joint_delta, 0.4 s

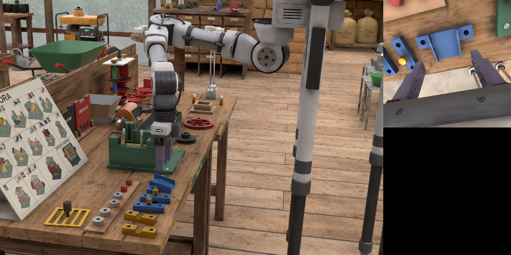R joints 10 100 -103 122 -88 74 111, 504 311 884, 0 1 -100, 0 -100 -1, 72. Torso joints 668. Base. Camera 191 1586 1399, 17 -94 -30, -98 -19 2

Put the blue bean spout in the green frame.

R486471454490453476511500 B500500500
